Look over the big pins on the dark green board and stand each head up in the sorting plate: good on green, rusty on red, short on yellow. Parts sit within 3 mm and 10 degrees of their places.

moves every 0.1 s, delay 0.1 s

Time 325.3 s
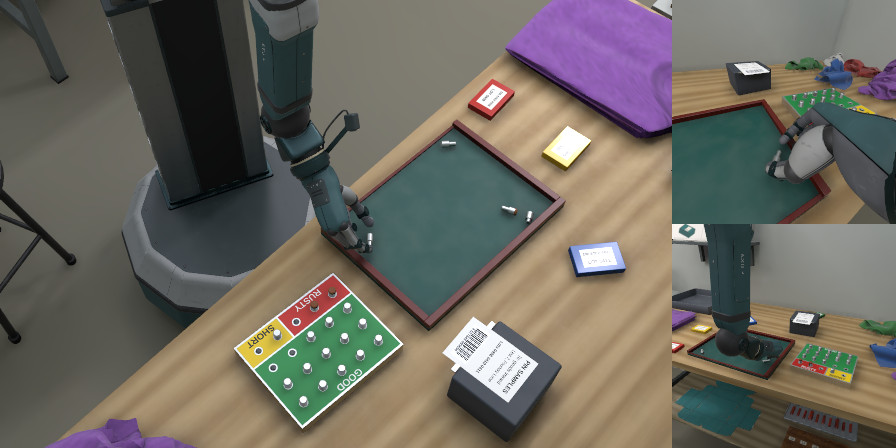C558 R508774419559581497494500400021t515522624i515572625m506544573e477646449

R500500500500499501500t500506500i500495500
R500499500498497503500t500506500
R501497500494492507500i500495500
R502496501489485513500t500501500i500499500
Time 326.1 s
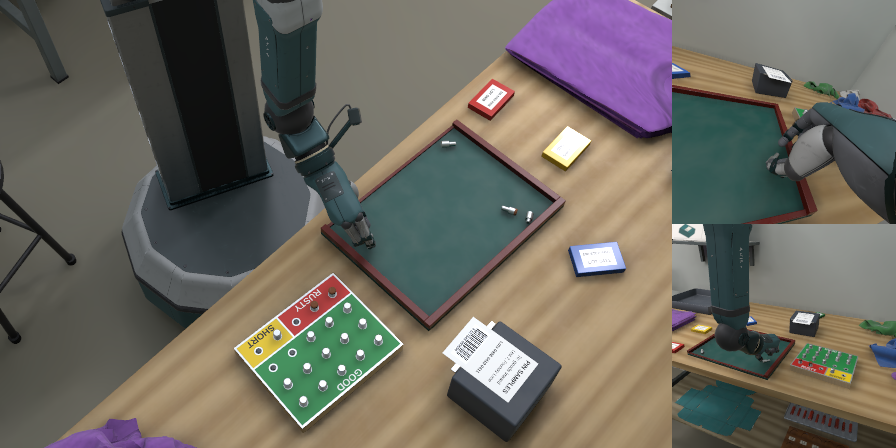C558 R509773419537592492527481405013t515527624i515567626m506543574e478643450

R504500505476469527500t500501500i500498500m500500499
R503501506475469527500t499500500i500499500m500500501
R503502506475469527500t500501500i500498500m500500499
R502503506475470527500i500499500m500500501
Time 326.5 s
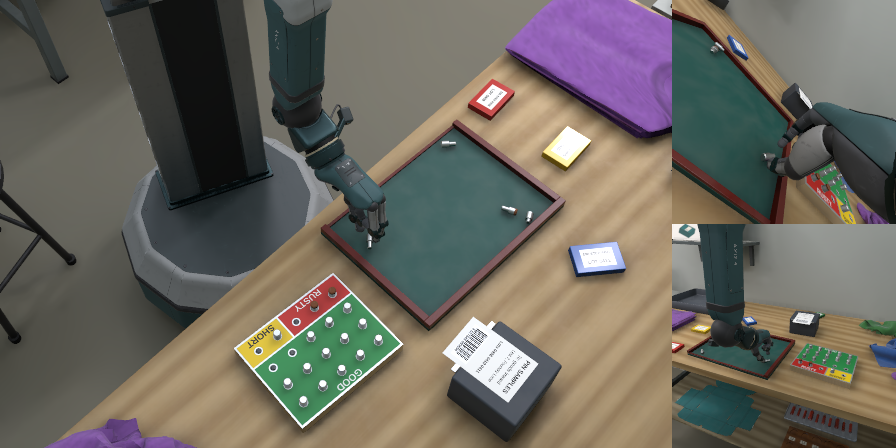C558 R509773420509595469572473436011t515528625i516565626m506543574e481642453

R501504506475471526500t500501500
R501504506476474524500
R501504505480478520500
R500504503487486513500
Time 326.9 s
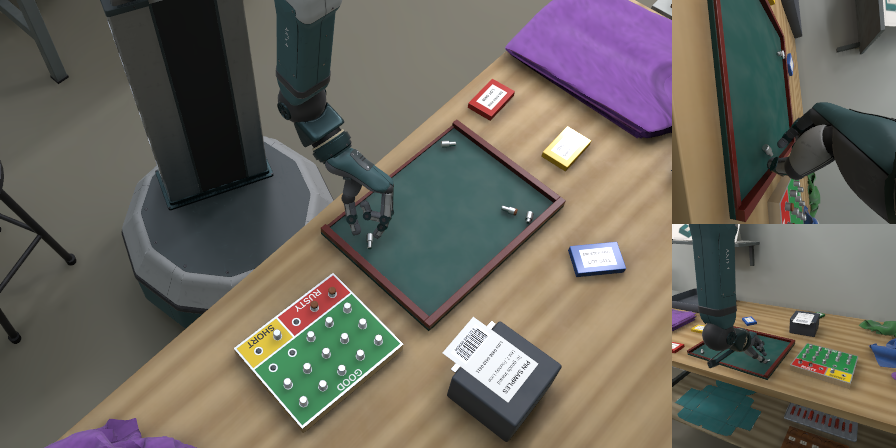C558 R509774421495579439597489478010t515529625i516564626m506543574e484645455

R499503501493493507500
R500501500
hold
R500500501500500500500
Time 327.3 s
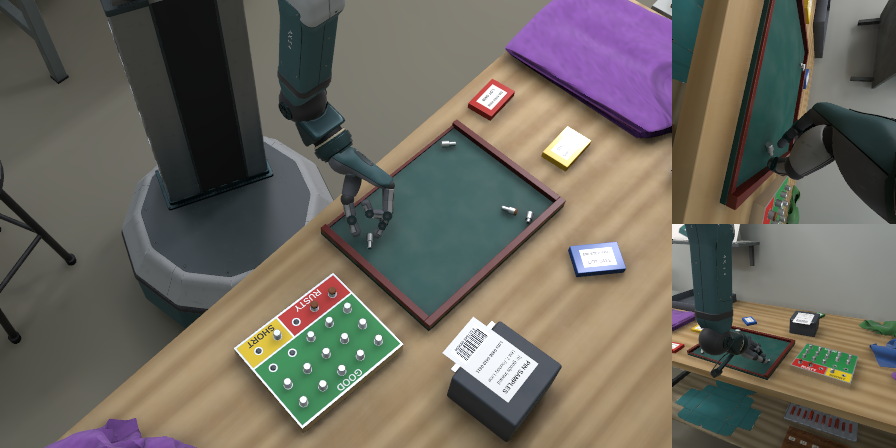C558 R509775422495569428600500493010t515529624i516564626m506543574e485647456

hold
R500501500
R502504499
R503507499
R502508500
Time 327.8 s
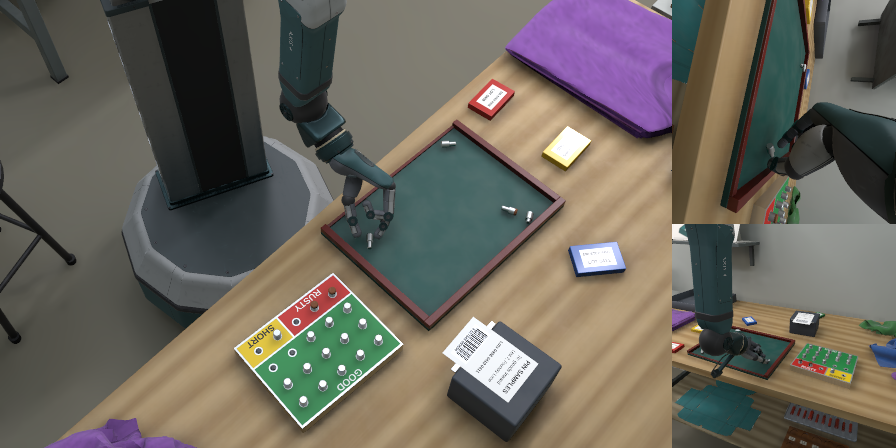C558 R509776422495569428600500493010t515529624i516564626m506543574e485648456

R501507500500500500500
R500504501
R500502501
hold
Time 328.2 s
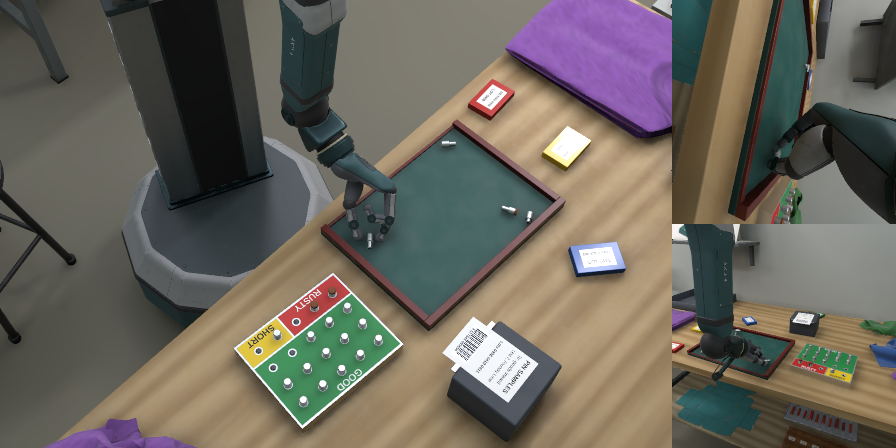C558 R510778422495569428600500493010t515529624i516564626m506543574e486651456

hold
R499503501492497498500t500501500i500498500
R498505502485495497500t500502500m500500499
R498505502488496498500t500501500m500501500
R500503500495498499500t501501500m500501500
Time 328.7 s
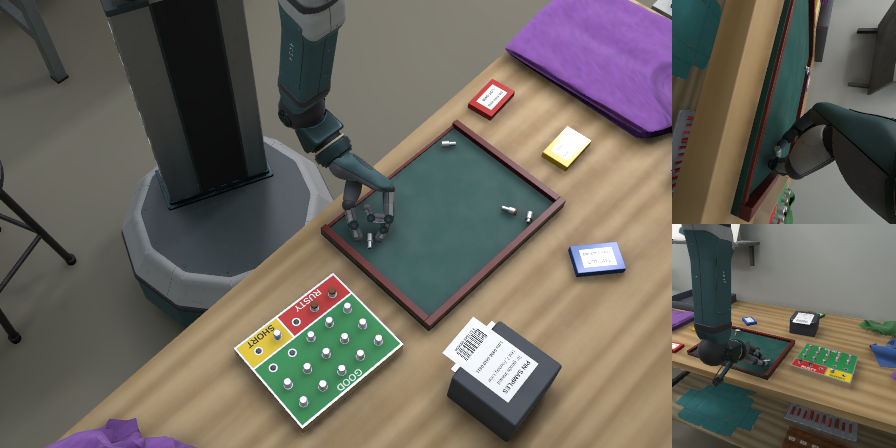C558 R509779422499562422600497497008t514530624i516563626m506543574e486656456

Rt502501500m500500501
hold
R500501500500500500500t502506500i500494500
hold
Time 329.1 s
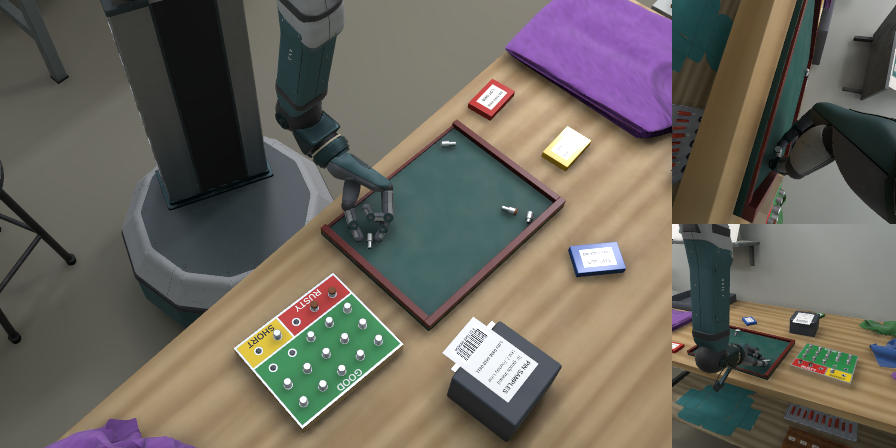C558 R510779422501558419600496498008t514530624i515562626m506544575e486658456

Ri501493500
Rt501506500i501492499
Rt501502499i501495498
Rt502506498i502492497m500500498
